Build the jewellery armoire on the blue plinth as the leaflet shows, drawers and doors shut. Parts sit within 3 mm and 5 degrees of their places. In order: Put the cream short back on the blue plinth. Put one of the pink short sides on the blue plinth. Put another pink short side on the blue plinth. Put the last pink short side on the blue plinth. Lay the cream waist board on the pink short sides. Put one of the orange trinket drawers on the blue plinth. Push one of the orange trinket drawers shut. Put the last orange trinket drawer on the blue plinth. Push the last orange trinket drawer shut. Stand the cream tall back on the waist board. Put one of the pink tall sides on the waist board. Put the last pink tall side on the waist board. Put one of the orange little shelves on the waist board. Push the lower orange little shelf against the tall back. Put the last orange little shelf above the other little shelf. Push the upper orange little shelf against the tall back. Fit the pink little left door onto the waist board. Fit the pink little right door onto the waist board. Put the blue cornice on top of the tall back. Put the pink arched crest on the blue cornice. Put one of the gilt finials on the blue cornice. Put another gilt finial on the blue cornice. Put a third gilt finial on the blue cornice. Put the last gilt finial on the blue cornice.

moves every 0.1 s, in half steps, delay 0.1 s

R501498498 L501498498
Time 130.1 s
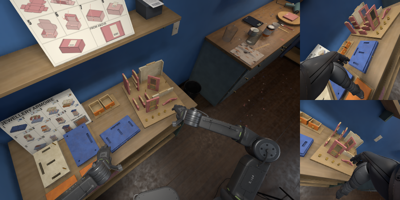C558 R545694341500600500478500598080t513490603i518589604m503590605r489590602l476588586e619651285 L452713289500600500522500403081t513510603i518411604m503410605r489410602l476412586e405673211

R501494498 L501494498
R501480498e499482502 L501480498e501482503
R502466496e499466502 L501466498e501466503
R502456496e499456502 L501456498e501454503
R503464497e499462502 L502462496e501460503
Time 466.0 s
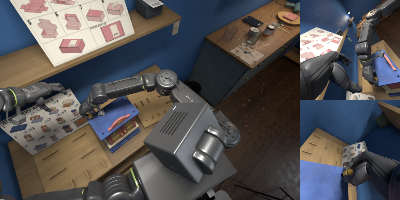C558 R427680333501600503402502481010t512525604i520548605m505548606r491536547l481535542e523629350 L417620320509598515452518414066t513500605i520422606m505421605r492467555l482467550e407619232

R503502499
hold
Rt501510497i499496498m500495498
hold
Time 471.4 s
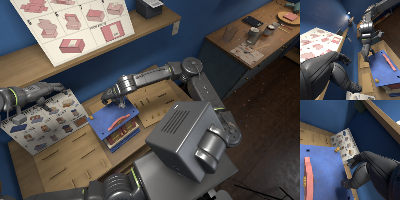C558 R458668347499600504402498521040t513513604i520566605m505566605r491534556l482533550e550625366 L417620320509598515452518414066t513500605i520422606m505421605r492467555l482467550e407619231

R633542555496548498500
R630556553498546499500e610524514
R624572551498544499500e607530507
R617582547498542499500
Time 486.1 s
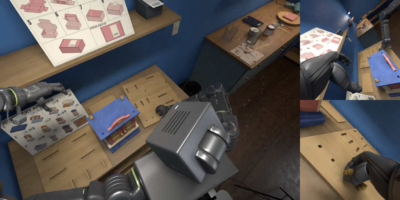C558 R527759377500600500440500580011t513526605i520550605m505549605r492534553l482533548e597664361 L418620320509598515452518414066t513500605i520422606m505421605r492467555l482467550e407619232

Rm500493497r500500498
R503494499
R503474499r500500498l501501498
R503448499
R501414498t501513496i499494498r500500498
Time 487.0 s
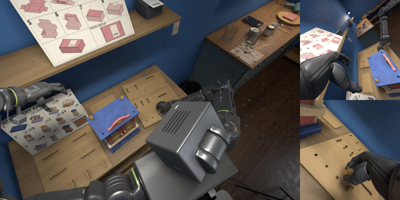C558 R527743377500600500440500580011t513526605i520550605m506549605r492535548l482534543e602654362 L418620320509598515452518414066t513500605i520422606m505421605r492467555l482467550e407619231

R490348489500498500500e529418500
R476352476500494500500t501516495
R461358465500490500500
R443370452498488499500
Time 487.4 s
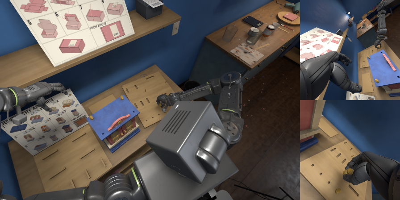C558 R525720376500600501439499580010t514526605i520550606m505549605r491536547l481535543e607642362 L418620320509598515452518414066t513500605i520422606m505421605r492467555l482467550e407619231

R430380441499484497500e451440521 Le500500500
R421388433499482497500e431442525
R418392429501482498500e418438524
R416394428500482500500e414436520
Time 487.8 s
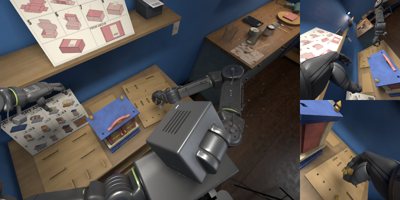C558 R515700368500600500434500575010t514526605i520550606m505549605r491536547l481535543e602632365 L418620320508598515452518414066t513500605i520422606m505421605r492467555l482467550e407619231

R417394427500482500500
R415396426500480500500t500515495i499492497
R414400423500480500500
R407408420500480500500e393440497
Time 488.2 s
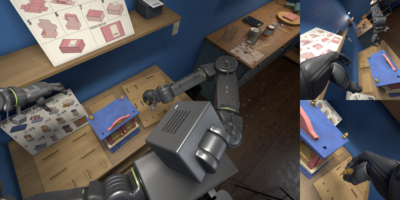C558 R502684358501600501427500568010t514526605i520550606m505549605r491536547l481535543e588622368 L417620320509598515452517414066t513500605i520422606m505421605r492467555l482467550e407619231

R402418417500478500500e388442490
R397432413500478500500e380432478
R394444409500476500500e378434468
R391460406499476502500e373446459
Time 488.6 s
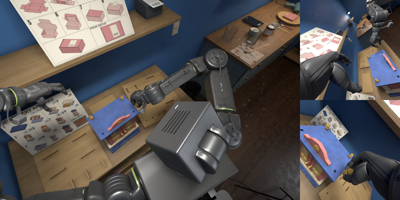C558 R486671345501600501419500559010t514526605i520550605m505549605r491536547l481535543e571613367 L417620320508598515452517414066t513500605i520422606m505421605r492467555l482467550e407619231

R389472402499476502500
R387486402499476502500
R386496403501474503500
R386508403501474503500
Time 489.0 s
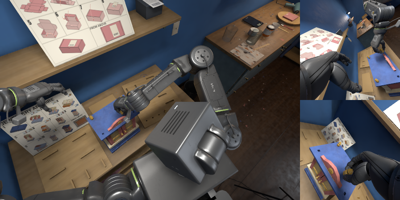C558 R469666331501600501413501549010t514526605i520550605m505549605r491536547l481535543e551606360 L417620320509598515452517414066t513500605i520422606m505421605r492467555l482467550e407619231

R391522408501476503500e382554454
R408550422499480502500e397590466
R431574440499484502500e419602476
R459582464t499515495i498493497m500491495e448602489
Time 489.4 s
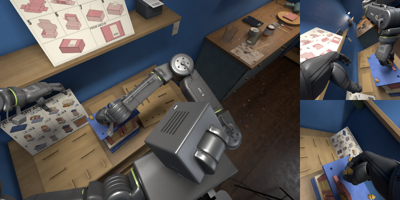C558 R451668317502600502407501537010t514526605i520550605m505549605r491536547l481535543e532612353 L417620320509598515452517414066t513500605i520422606m505421605r492467555l482467550e407619232

R482576483e472588498
R496552494e488568503
Re495540502
hold
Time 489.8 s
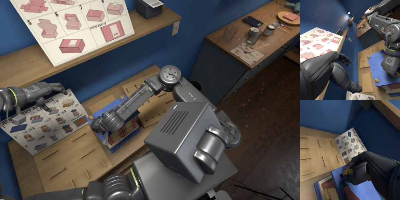C558 R445680312501600501405501533010t513526605i520549605m506549605r491536547l481535543e526625352 L417620320509598515452518414066t513500605i520422606m505421605r492467555l482467550e407619232

hold
hold
Rt501515495i499494498m499490495
R504500500502500501500
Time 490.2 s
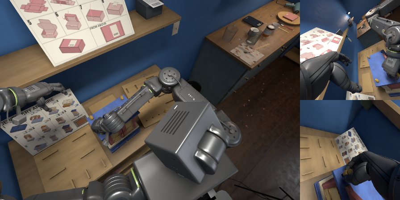C558 R445681312501600501405500533010t513526605i520549605m506549605r491536547l481535543e526628352 L417620320509598515452518414066t513500605i520422606m505421605r492467555l482467550e407619231

R504500500504500500500
R504502500507500499500
R503502499509500500500
R503504499509500500500
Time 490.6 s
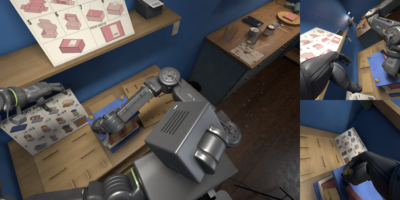C558 R445682312501600503405500533011t513526605i520549605m506549605r491536547l481535543e525627352 L417620320509598515452518414066t513500605i520422606m505421605r492467555l482467550e407619232

R503506499
R503508499
R503510499
R503510499e499522502
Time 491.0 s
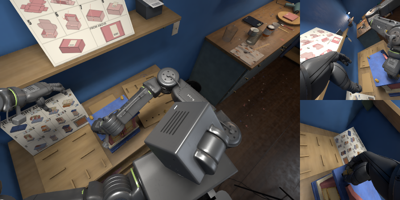C558 R445683312501600507405499533011t513526605i520549605m506549605r491536547l481535543e524627351 L417620320509598515452518414066t513500605i520422606m505421605r492467555l482467550e407619231

R503510499e499528502
R503510499e499536502
R503512499e496526498
R503510499
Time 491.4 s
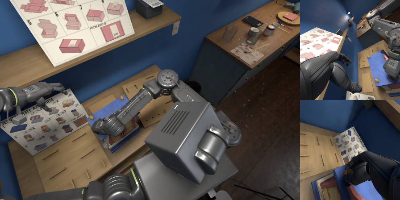C558 R445684312501600507405499533011t513526605i520549605m506549605r491536547l481535543e524631351 L417620320509598515452518414066t513500605i520422606m505421605r492467555l482467550e407619232

hold
hold
Rt502516495i499495498m498489494
hold
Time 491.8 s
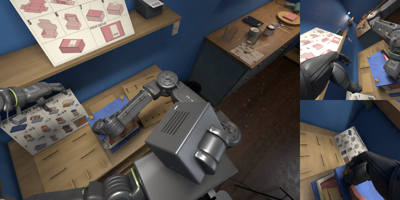C558 R445685312501600507405499533011t513526605i520549605m506549605r491536547l481535543e524632351 L418620320509598515452518414066t513500605i520422606m505421605r492467555l482467550e407619232

hold
Rt501511497i499496499m500494497
R503502499t500503500i500499500m501499500
Rt499499500i500501500m501502501
Rt499499500m501503501
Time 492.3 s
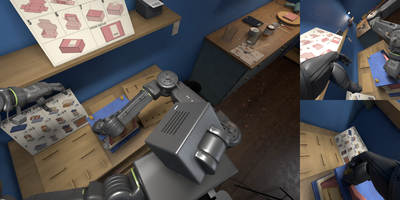C558 R445685312501600507405499533010t514525605i521550605m504547604r491536547l481535543e524632351 L418620320509598515452518414066t513500605i520422606m505421605r492467555l482467550e407619232

Rt500498500i500502500m500503500
Rt500498500i500502500m500503500
Rt500493500i500506500m500508500r500500501l500500501
Rt500487499i500512500m500513500l501498502
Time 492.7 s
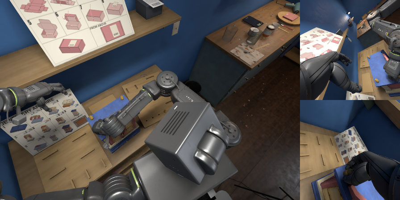C558 R445686312501600507405499533015t513524605i521552605m505551605r491536547l481535543e524632351 L417620320509598515452518414066t513500605i520422606m505421605r492467555l482467550e407619232

Rt500484499i500512500m500513500r500499505l501497503
Rt500485499i500509500r500499503l501499504
Ri499506500m501504500l500500503
Rt500502500i499505500r500499503l500500502
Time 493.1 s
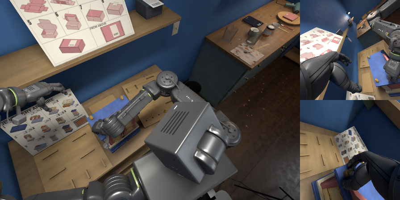C558 R445686312501600507405499533042t513509604i521563605m505565605r491535551l482533546e524633351 L417620320509598515452518414066t513500605i520422606m505421605r492467555l482467550e407619232

R503492499t500506501i499504501
R503468499l500500501
R508440502i500501500r500500502l501500501e503462499
R519410511500502500500i500498500l501500501e517428506
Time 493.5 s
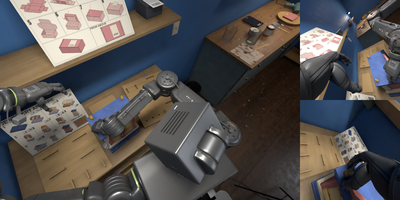C558 R445685312501600507405499533044t513511604i519569606m506566605r491534554l482533548e524632351 L417620320509598515452518414066t513500605i520422606m505421605r492467555l482467550e407619232

R537400524500506500500l501500501e538398513
R563416545500512500500l500500501e563382520
R590446563497516501500e587398531
R605478577497518501500e603434543
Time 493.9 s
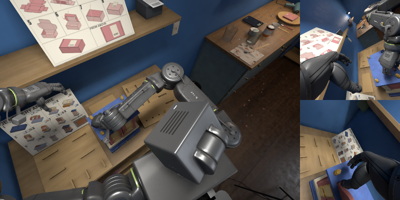C558 R449671315501600507406498535042t513512604i519567606m506566605r491534555l482533550e529619353 L417620320509598515452518414066t513500605i520422606m505421605r492467555l482467550e407619232

R615500584497520501500e613472552
R618514588498520499500e614478544
R618522588498522499500e617482538
R616528587498522499500e619488533
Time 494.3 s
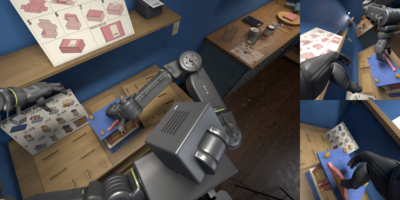C558 R465669328500600506410498544042t513512604i519567606m506566605r491534555l482533550e546611360 L418620320509598515452518414066t513500605i520422606m505421605r492467555l482467550e407619232

R615536584498522499500e620506531
R614544583498520499500e622522527
R613554581497520501500e622538523
R607564578497518501500e617548519
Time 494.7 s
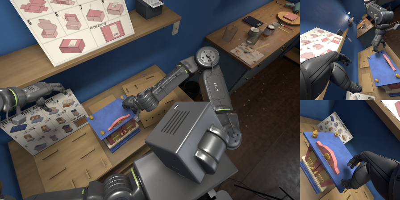C558 R483674341501600505416498554042t513512604i519567606m506566605r491534555l482533550e565610365 L417620320509598515452518414066t513500605i520422606m505421605r492467555l482467550e407619231

R604572575498518499500e615558513
R598580569498518499500e607570507
R595588566498518499500
R590594563498516499500
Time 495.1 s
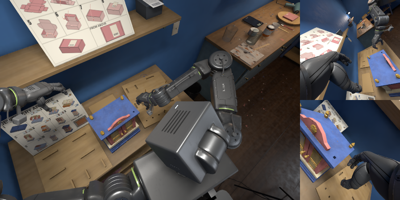C558 R499685353500600503421499562042t513512604i519567606m506566605r491534555l482533550e583619368 L418620320509598515452518414066t513500605i520422606m505421605r492467555l482467550e407619231

R588600563498516499500
R586602562500514500500
R584602561500516500500e571558480
R584602561500514500500e566550476
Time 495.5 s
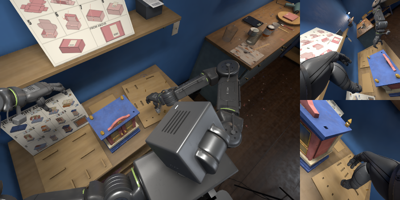C558 R512700363501600502427499568042t513512604i519567606m506566605r491534555l482533550e598630366 L417620320509598515452518414066t513500605i520422606m505421605r492467555l482467550e407619231

R584602561500516500500e559542477
R584602561499514502500
R583604558499514502500
R580608557499514502500e538554476
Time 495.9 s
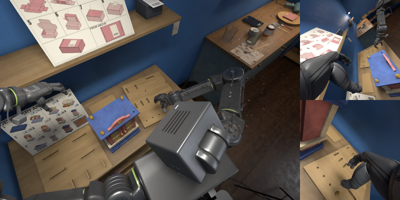C558 R524716373500600501433499574042t513512604i519567606m506566605r491534555l482533550e608637362 L418620320509598515452518414066t513500605i520422606m505421605r492467555l482467550e407619231

R574612550498514499500e525560479
R559618540e506562487
R544618529500508500500e490564493
R527606517e478558499
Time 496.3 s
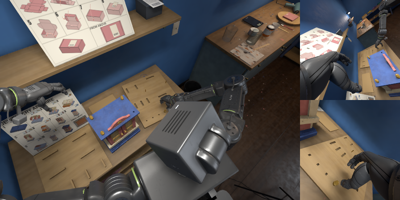C558 R536733382500600500438500579042t513512604i519567606m506566605r491534555l482533550e612646359 L418620320509598515452518414066t513500605i520422606m505421605r492467555l482467550e407619231

R515586507
R506554501
hold
hold
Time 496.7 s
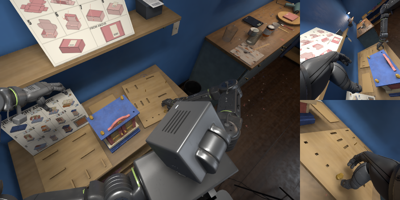C558 R539748384500600500440500580042t513512604i519567606m506566605r491534555l482533550e610654359 L418620320509598515452517414066t513500605i520422606m505421605r492467555l482467550e407619231

R501502498
hold
hold
hold
hold
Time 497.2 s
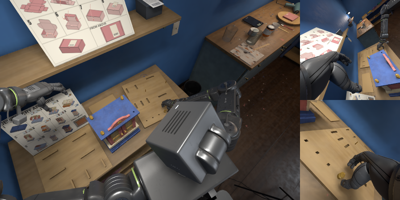C558 R539749384500600500440500580042t513512604i519567606m506566605r491534555l482533550e609655359 L418620320509598515452518414066t513500605i520422606m505421605r492467555l482467550e407619231

hold
R501498498
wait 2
R500520500t500503500i501496500m500497500
R500540500t500505500i501495500m500495500
R500554500i500494500
R501552498t500504500i500494500m500495500
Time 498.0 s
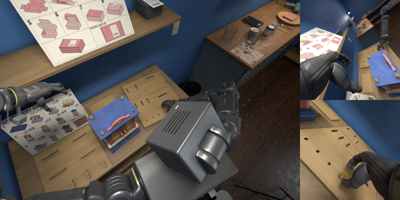C558 R539753384500600500440500580035t513515605i520563606m506563605r491534555l482533550e608657359 L418620320509598515452518414066t513500605i520422606m505421605r492467555l482467550e407619231

R501538498t500504500i500494500m500495500
Rt499504500i500494500m500495500
Rt499504500i500494500m500495500
Rt500504500i500494500m500495500
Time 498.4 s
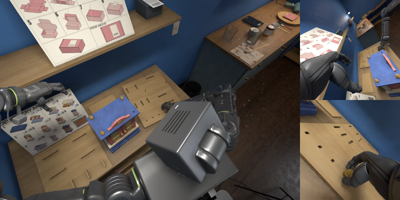C558 R539759384500600500440500580024t513520605i520555606m506557605r491534555l482533550e606661358 L418620320509598515452517414066t513500605i520422606m505421605r492467555l482467550e407619231

Rt500505500i500493500m500495500
Rt500505500i500493500m500495500
Rt500505500i500493499m500495500
Rt500500499i499498499m500495500
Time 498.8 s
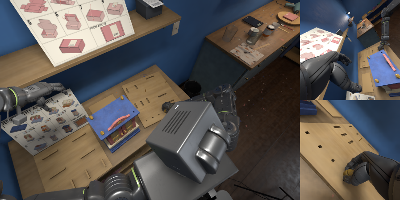C558 R539759384500600500440500580013t512524605i521549606m506551605r491534555l482533550e606662358 L418620320509598515452518414066t513500605i520422606m505421605r492467555l482467550e407619231

Rt501505498i499496498m500499499
Rt501512497i498494498m499497498r500500498l500500498
Rt502516496i498492498m499496498l501500498
Rm500495498r500500497
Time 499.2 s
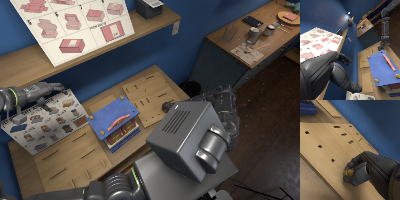C558 R538759384500600500440500580011t512525604i520548606m505550605r491534554l482533549e606662358 L418620320509598515452517414066t513500605i520422606m505421605r492467555l482467550e407619231

Ri498491497l501501498
Ri498490496m500494497r500500498
Rr500500498l500500498
hold
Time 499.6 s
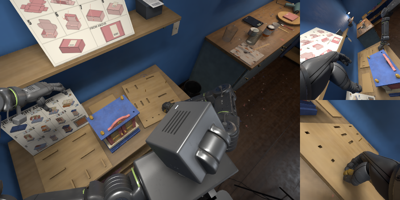C558 R538759384500600500440500580010t512525604i520548606m506550605r492534552l482533547e606662358 L418620320509598515452518414066t513500605i520422606m505421605r492467555l482467550e407619231

R503496499i498491497r500500498l500500498
R501478498
R497456497t501515495r500501498l500501498
R484428486500496500500r500501498e510454511
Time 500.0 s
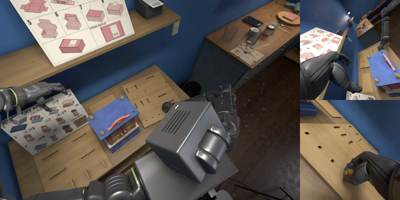C558 R538757384500600500440500580011t512525604i520548606m505550605r492534550l482533545e606661358 L418620320509598515452518414066t513500605i520422606m505421605r492467555l482467550e407619231

R471406476500492500500e509442515
R456386466500488500500t502515495i498490496r500501499l500501499
R448376460500486500500
R445370457500484500500
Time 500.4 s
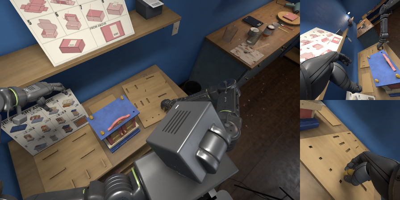C558 R534743381500600501437499577010t512526604i520547606m505550605r492535548l482535543e608654360 L418620320509598515452517414066t513500605i520422606m505421605r492467555l482467550e407619231

R443368456500482500500e493434515
R443368456498482499500t503515496m499493497r500501499e491432516
R443368456498482499500e484428517
R442368453498482499500e477432516
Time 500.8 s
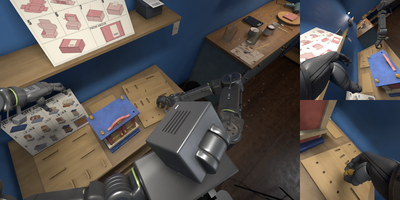C558 R525723374500600501430499571010t511526604i521547606m505550605r492536547l482535543e608644362 L418620320509598515452517414066t513500605i520422606m505421605r492467555l482467550e407619231

R439370452500482500500e466430515
R434374447500482500500
R427382444500480500500
R418390438499476502500
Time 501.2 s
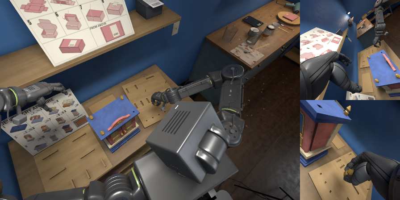C558 R515703367500600500424499564010t512526604i521547606m504550605r492536547l482535543e604633364 L418620320509598515452517414066t513500605i520422606m505421605r492467555l482467550e407619232

R412400433499474502500
R404414427499472502500e405442516
R396428424500470500500e390446513
R396440424500470500500e387452507
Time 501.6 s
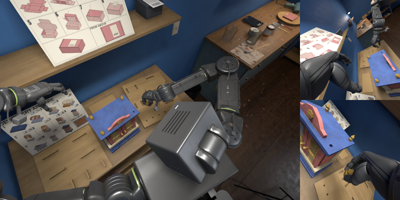C558 R500688357499600500415499553010t512526604i521547606m504550605r492536547l482535543e592624367 L418620320508598515452517414066t513500605i520422606m505421605r492467555l482467550e407619232

R402450426499472502500e392462501
R422472440499478502500
R448494456499484502500
R472504474
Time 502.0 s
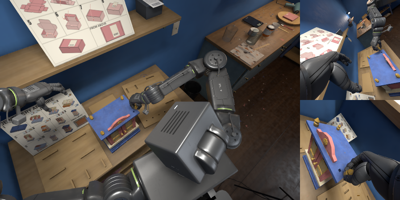C558 R485681347500600500409500541010t512526604i521547606m504550605r492536547l482535543e575617368 L417620320509598515452518414066t513500605i520422606m505421605r492467555l482467550e407619231

R490506489
hold
hold
hold
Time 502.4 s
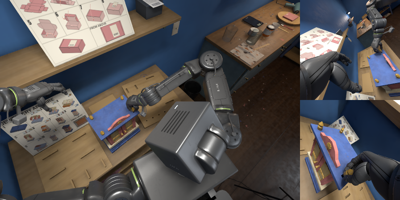C558 R483682345499600500408499538010t512526604i521547606m504550605r492536547l482535543e571617368 L418620320509598515452517414066t513500605i520422606m505421605r492467555l482467550e407619231

hold
R503500497499500502500
R506500496498500504500
R508502497
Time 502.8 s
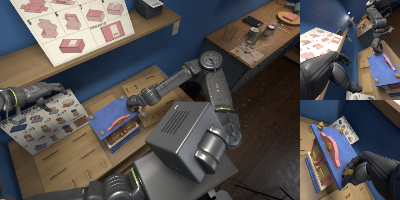C558 R482682345499600500408499538010t512526604i521547606m504550605r492536547l482535543e571618368 L417620320509598515452518414066t513500605i520422606m505421605r492467555l482467550e407619231

R508506497500500504500
R505508498
R503510497
R503512497
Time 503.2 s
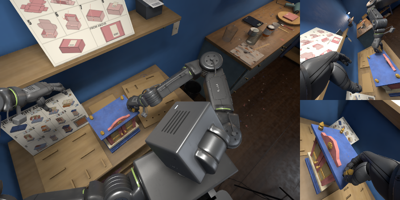C558 R483683344497600500408497538010t512526604i521547606m504550605r492536547l482535543e572619368 L418620320509598515452518414066t513500605i520422606m505421605r492467555l482467550e407619231

R503512497
R503512499
R503510499
R503510499
